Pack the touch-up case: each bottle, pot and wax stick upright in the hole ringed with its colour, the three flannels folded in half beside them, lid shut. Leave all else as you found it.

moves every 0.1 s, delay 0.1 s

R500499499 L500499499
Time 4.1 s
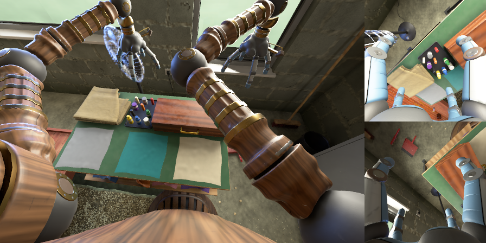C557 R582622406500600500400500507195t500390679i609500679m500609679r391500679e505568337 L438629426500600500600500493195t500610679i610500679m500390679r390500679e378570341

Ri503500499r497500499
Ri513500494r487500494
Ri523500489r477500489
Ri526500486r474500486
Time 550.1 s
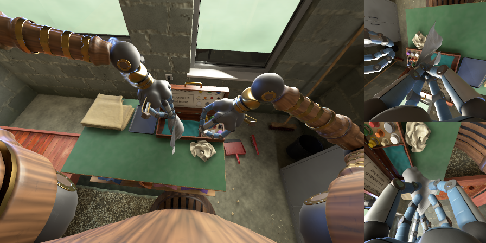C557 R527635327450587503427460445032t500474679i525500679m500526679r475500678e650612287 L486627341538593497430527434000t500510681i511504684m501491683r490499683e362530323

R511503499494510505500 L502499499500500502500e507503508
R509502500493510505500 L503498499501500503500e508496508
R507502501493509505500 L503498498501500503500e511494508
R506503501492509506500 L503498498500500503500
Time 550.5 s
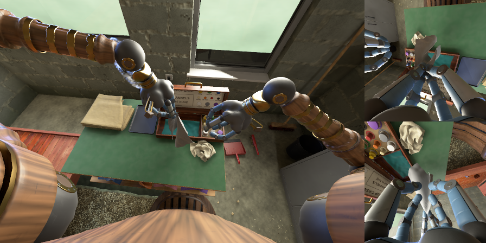C557 R533636328444583503423449460032t500474679i525500679m500526679r475500678e653618274 L488626341534594498429524434000t500510681i511504684m501491683r490499683e365531326

R506504501491509506500 L503498499500500503500e510499509
R506504501490509505500 L504498499500500503500e509505510
R505504501491510505500 L503498499500500503500e508507510
R505504501491510506500 L504498498500500503500e508505510
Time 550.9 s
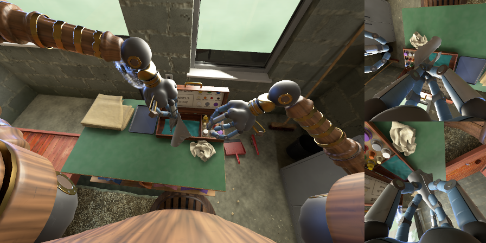C557 R535638329437577501424438479032t500474679i525500679m500526679r475500678e652623265 L490626341530596498428521434000t500510681i511504684m501491683r490499683e369531330

R505505500491510506500 L504497498501500503500e512502510
R505505500490510505500 L504498498501500503500e512495508
R505505501490510505500 L504498498500500503500e514493508
R505506502490509506500 L504498499500500503500e513495508
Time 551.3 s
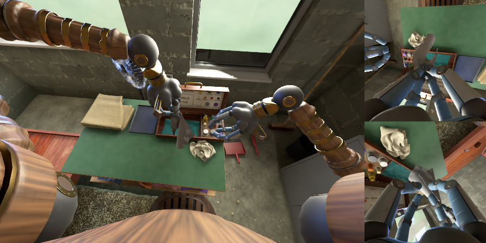C557 R538640329430571500429430500032t500474679i525500679m500526679r475500678e651628257 L492625341525597498427518434000t500510681i511504684m501491683r490499683e373531333

R504507501490509506500 L504498499500500503500e512500509
R503507501491510506500 L503498499500500503500e511504509
R503506501491510506500 L503498498501500503500e511508510
R503506501491510505500 L504498498501500503500e511507510
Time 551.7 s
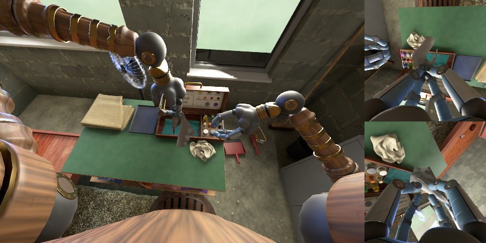C557 R540643330423564501437425522032t500474679i525500679m500526679r475500678e648633248 L494624341520598498426514434000t500510681i511504684m501491683r490499683e378530337

R503507501491510505500 L504497498500500503500e513503509
R502508501491509506500 L504498498500500503500
R502507502491509506500 L503498499500500503500
R502507501491509505500 L503498499501500503500
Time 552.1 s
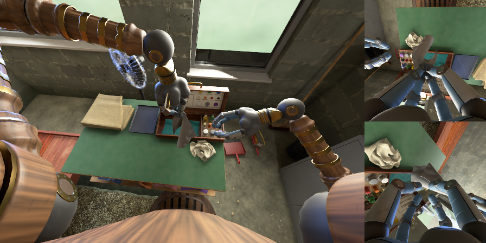C557 R542646332418557504449424541032t500474679i525500679m500526679r475500678e644638241 L496623340516599498425511434000t500510681i511504684m501491683r490499683e383531340

R501508501491509505500 L503498499501500503500
R501508501491509505500 L503498498500500503500
R501507501492508504500 L502498498500500502500
R500507501493508504500 L502499499500500502500
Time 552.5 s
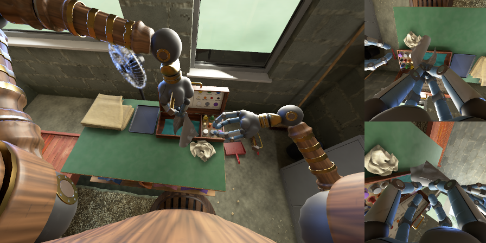C557 R543649333414551508463428558032t500474679i525500679m500526679r475500678e640642234 L498623340511599499425507434000t500510680i511504684m501491683r490499683e388529343

R500507501493508504500e495503488 L502499499500500502500e509502506
R500507501493507504500e503495491 L502498499500500502500e507508507
R500507501493507504500e511488493 L502498499501500502500e506511507
R499506500494506504500e513486494 Le505511506
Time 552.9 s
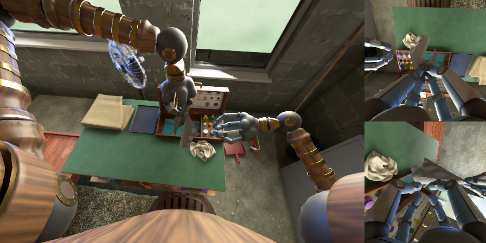C557 R543653334412546513475433570032t500474679i525500679m500526679r475500678e639643229 L499622340508600499425505434000t500510680i511504684m501491683r490499683e392530345

R499503499497504502500e509490497 L500500498500500501500
R499500499
R499499499500500500500
L498499499
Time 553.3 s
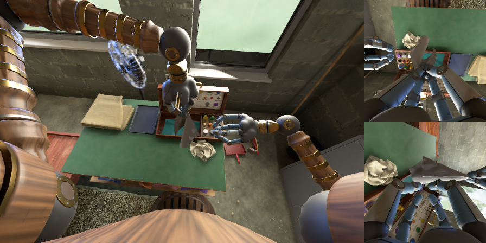C557 R543654334412544516482436575032t500474679i525500679m500526679r475500678e643638227 L500622340506600499425504434000t500510680i511504684m501491683r490499683e393532346

hold
hold
hold
R498500499 L498499499
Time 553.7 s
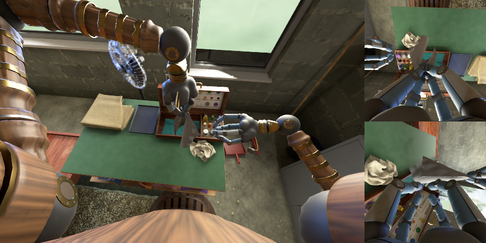C557 R543654334411544516482436575032t500474679i525500679m500526679r475500678e643639227 L499622340506600499425504434000t500510680i511504684m501491683r490499683e393532346

hold
R498499499 L498500499
L498500499
hold
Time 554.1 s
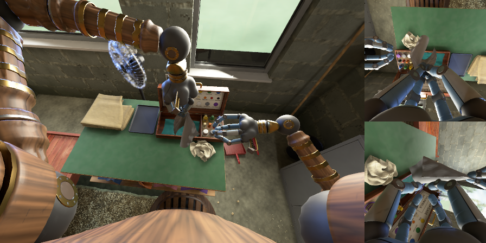C557 R543654334411544516482436575032t500474679i525500679m500526679r475500678e643639227 L499622340506600499425504434000t500510680i511504684m501491683r490499683e393532346

hold
hold
hold
hold
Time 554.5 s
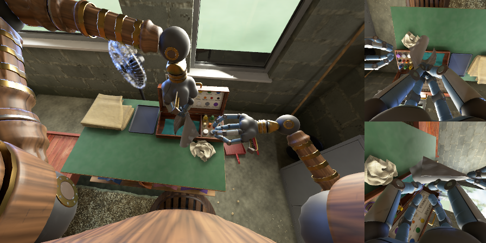C557 R543654334411544516482436575032t500474679i525500679m500526679r475500678e643639227 L499622340506600499425504434000t500510680i511504684m501491683r490499683e392532346

hold
hold
hold
hold
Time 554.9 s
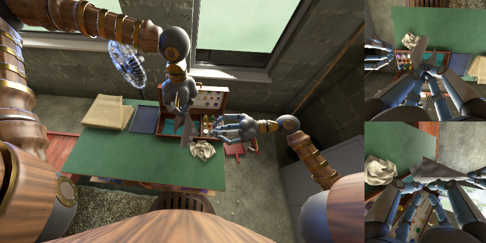C557 R543654334411544516482436575032t500474679i525500679m500526679r475500678e643639227 L499622340506600499425504434000t500510680i511504684m501491683r490499683e392532346

hold
hold
hold
hold
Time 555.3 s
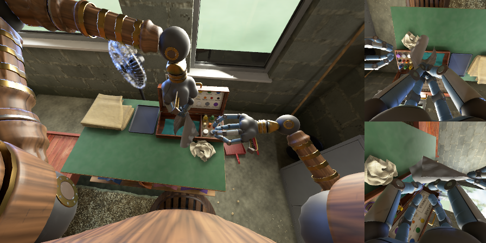C557 R543654334411544516482436575032t500474679i525500679m500526679r475500678e643639227 L499622340506600499425504434000t500510680i511504684m501491683r490499683e392532346

hold
hold
hold
R495501499500498501500
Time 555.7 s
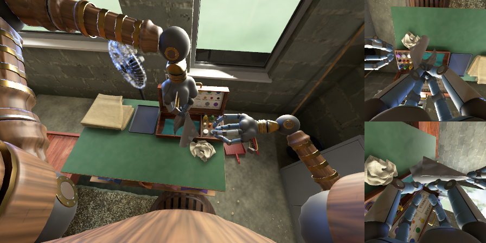C557 R543654334411544516482436575032t500474679i525500679m500526679r475500678e643639227 L499622340506600499425504434000t500510680i511504684m501491683r490499683e392532346

R491503499500497501500
R489505499500495501500
R487505498500494502500
R486505498500494502500
